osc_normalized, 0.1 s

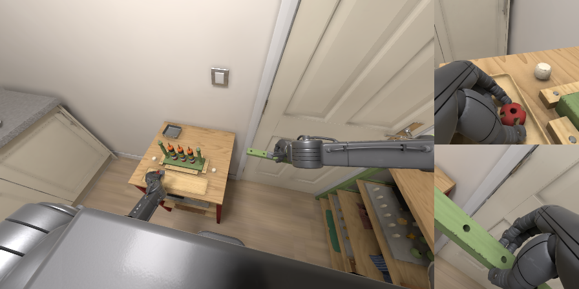R 459 -153 1097, 0 0 -100, 100 -2 0, 23, tips 12 21 104, 19 57 105, 6 57 105, -8 36 47, -18 35 43. L 398 417 818, 68 0 -73, 0 -100 0, 16, tips 13 -19 104, 12 -60 106, 6 -36 62, -8 -34 55, -18 -33 50. Base. Head 12 54. Camera 124 15 1581, 57 12 -81, 21 -98 0

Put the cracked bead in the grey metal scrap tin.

[0.000, 0.000, 0.000, 0.000, 0.000, 0.000, 0.79, 0.000, 0.000, 0.000, 0.000, 0.000, 0.000, 0.000, 0.000, 0.000, 0.000, 0.000, 0.000, 0.000, 0.000, 0.000, 0.000, 0.000, 0.000, 0.000, 0.000, 0.000, 0.99, 0.003, -0.034, -0.011, 0.003, 0.033, -0.013, 0.000, 0.000, -0.006, 0.000, 0.000, -0.006, 0.004, 0.005, -0.010, 0.000, 0.000, 0.000, 0.000, 0.000]
